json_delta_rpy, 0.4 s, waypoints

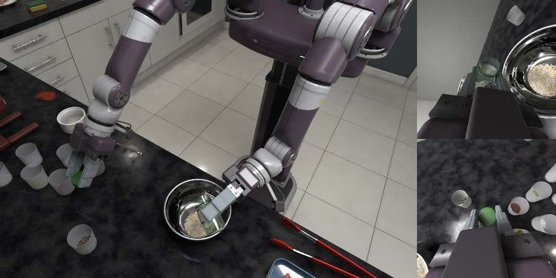R 742 -250 121, 65 -6 -76, -8 -100 0, 41. L 656 70 141, 93 -29 -24, -30 -19 -93, 42. Camera 892 207 670, -58 -36 -73, -55 83 3

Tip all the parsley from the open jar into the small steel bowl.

{"right": {"rotation": {"roll": 0.0, "pitch": 0.1, "yaw": 0.1}, "grip": 0.32}, "left": {"position": {"x": 7.7, "y": -3.7, "z": -0.5}, "rotation": {"roll": 32.5, "pitch": -7.8, "yaw": -10.2}, "grip": 0.34}}
